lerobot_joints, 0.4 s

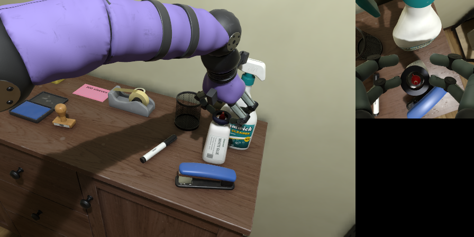R joints 49 51 26 54 -15 53 78, 664 -425 148, 42 -14 -90, -32 -95 0, 41, tips 18 -29 131, 18 28 131, -18 29 131, -18 -29 130. Torso joints 445. Camera 128 -469 518, 76 24 -61, 35 -93 7
{"j1.pos": 49.5, "j2.pos": 51.0, "j3.pos": 26.4, "j4.pos": 53.9, "j5.pos": -15.3, "j6.pos": 53.4, "j7.pos": 78.4, "grip.pos": 33, "thumb_x.pos": 18.4, "thumb_y.pos": -28.6, "thumb_z.pos": 130.6, "index_x.pos": 18.4, "index_y.pos": 28.4, "index_z.pos": 130.9, "middle_x.pos": -18.4, "middle_y.pos": 29.2, "middle_z.pos": 130.7, "ring_x.pos": -18.4, "ring_y.pos": -28.8, "ring_z.pos": 129.8, "t1.pos": 445.3}

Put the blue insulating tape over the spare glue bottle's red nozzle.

{"j1.pos": 49.6, "j2.pos": 51.2, "j3.pos": 26.1, "j4.pos": 55.3, "j5.pos": -15.3, "j6.pos": 51.7, "j7.pos": 78.4, "grip.pos": 33, "thumb_x.pos": 18.4, "thumb_y.pos": -28.6, "thumb_z.pos": 130.5, "index_x.pos": 18.4, "index_y.pos": 28.0, "index_z.pos": 130.5, "middle_x.pos": -18.4, "middle_y.pos": 22.2, "middle_z.pos": 128.7, "ring_x.pos": -18.4, "ring_y.pos": -23.1, "ring_z.pos": 128.4, "t1.pos": 445.3}
